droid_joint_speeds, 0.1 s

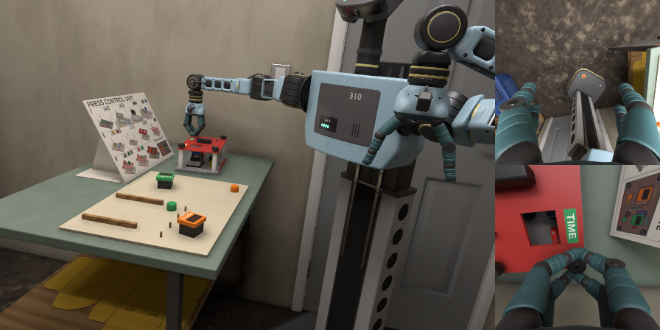R joints 101 112 -98 55 -94 89 169, 145 -770 911, 0 0 -100, 71 -71 0, 0, tips 19 -2 130, 19 5 131, -19 -1 129, -19 -10 133. L joints 132 85 -99 133 -63 111 -9, 301 299 1092, 0 0 -100, 48 -88 0, 112, tips 19 66 131, 19 -66 131, -19 -66 131, -19 66 131. Torso joints 669. Base. Camera 894 606 1237, -59 -76 -28, -80 59 9

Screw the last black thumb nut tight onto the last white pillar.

[-0.02, 0.00, 0.01, 0.00, 0.01, 0.00, -0.45, 1.00, 0.000, 0.000, 0.000, 0.000, 0.000, 0.000, 0.000, 0.000, 0.000, 0.000, 0.000, 0.000, 0.00, 0.00, 0.00, 0.00, 0.00, 0.00, 0.00, 0.00, 0.000, 0.000, 0.000, 0.000, 0.000, 0.000, 0.000, 0.000, 0.000, 0.000, 0.000, 0.000, 0.000, 0.000, 0.000, 0.00]
